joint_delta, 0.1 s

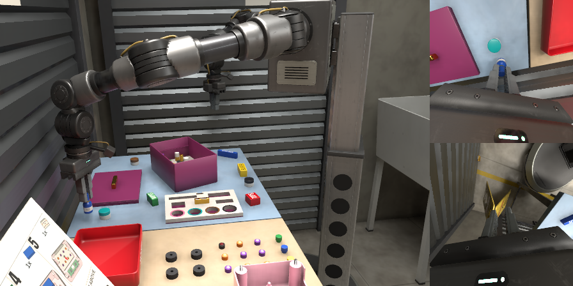R joints 94 40 -113 114 -70 -5 -75, 461 -280 132, 0 0 -100, -84 54 0, 19. L joints 80 48 -103 50 -70 8 95, 559 560 78, 0 0 -100, -1 100 0, 13. Torso joints 807. Base. Camera -83 1327 553, 30 -89 -33, -95 -31 -2

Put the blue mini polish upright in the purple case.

R501500500499500501499500 L527526509662480451605495 T499 B500500500
